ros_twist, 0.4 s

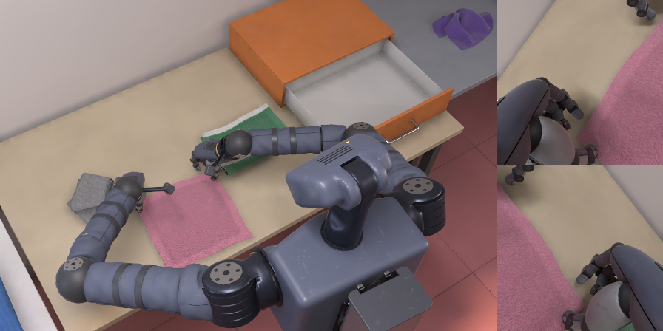R 598 28 28, -2 -1 -100, 90 44 -2, 23, tips 15 20 124, 15 73 125, 6 44 74, -10 40 66, -21 39 60. L 591 233 27, -1 0 -100, -93 37 2, 23, tips 15 -21 124, 15 -73 125, 6 -44 74, -10 -40 66, -22 -39 60. Base. Camera -436 512 1615, 51 -31 -80, -47 -88 4

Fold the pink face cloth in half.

right_twist: {linear: {x: 0.001, y: 0.000, z: -0.029}, angular: {x: 0.00, y: 0.00, z: 0.00}}
right_gripper: {position: 0.024}
right_thumb: {thumb_x: 0.000, thumb_y: 0.000, thumb_z: 0.000}
right_index: {index_x: 0.000, index_y: 0.000, index_z: 0.000}
right_middle: {middle_x: 0.000, middle_y: 0.000, middle_z: 0.000}
right_ring: {ring_x: 0.000, ring_y: 0.000, ring_z: 0.000}
right_little: {little_x: 0.000, little_y: 0.000, little_z: 0.000}
left_twist: {linear: {x: 0.003, y: -0.002, z: -0.029}, angular: {x: 0.00, y: 0.00, z: 0.00}}
left_gripper: {position: 0.023}
left_thumb: {thumb_x: 0.000, thumb_y: 0.000, thumb_z: 0.000}
left_index: {index_x: 0.000, index_y: 0.000, index_z: 0.000}
left_middle: {middle_x: 0.000, middle_y: 0.000, middle_z: 0.000}
left_ring: {ring_x: 0.000, ring_y: 0.000, ring_z: 0.000}
left_little: {little_x: 0.000, little_y: 0.000, little_z: 0.000}
cmd_vel: {linear: {x: 0.000, y: 0.000}, angular: {z: 0.000}}
